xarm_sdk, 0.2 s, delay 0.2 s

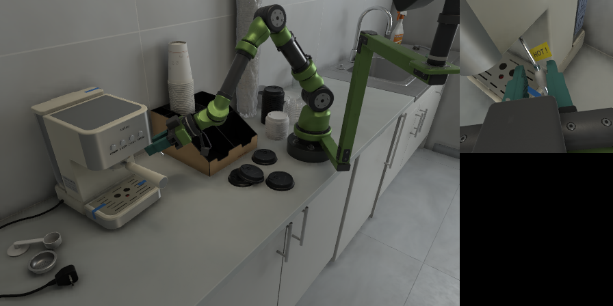R 540 186 146, 90 6 -44, 7 -100 0, 27. Camera 366 1032 624, -6 -86 -51, -100 7 0
arm.set_servo_cartesian([540.1, 185.6, 145.7, -179.9, -63.9, 4.0])
arm.set_gripper_position(242)

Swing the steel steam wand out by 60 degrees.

arm.set_servo_cartesian([538.8, 210.9, 146.0, -180.1, -64.3, -8.4])
arm.set_gripper_position(185)
